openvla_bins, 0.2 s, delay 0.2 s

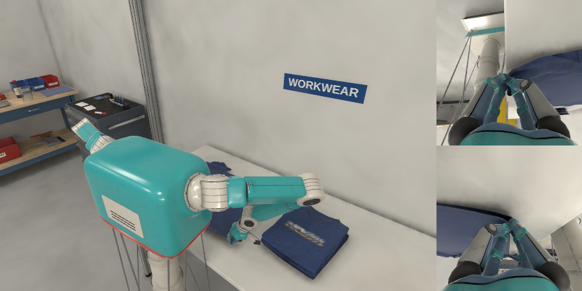R 69 435 1231, -29 69 67, -95 -10 -30, 0, tips 0 -2 121, 8 0 128, 0 11 127, -6 0 127. L -392 324 1433, 37 90 25, -1 -26 97, 0, tips 0 1 122, 8 0 125, 0 -11 127, -7 0 126. Base. Camera 1014, -4 -88 -48

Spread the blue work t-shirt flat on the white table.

128 131 128 128 127 128 0 128 128 128 128 128 128 128 128 128 128 128 128 127 133 129 128 128 130 0 128 128 128 128 128 128 128 128 128 128 128 128 128 128 128
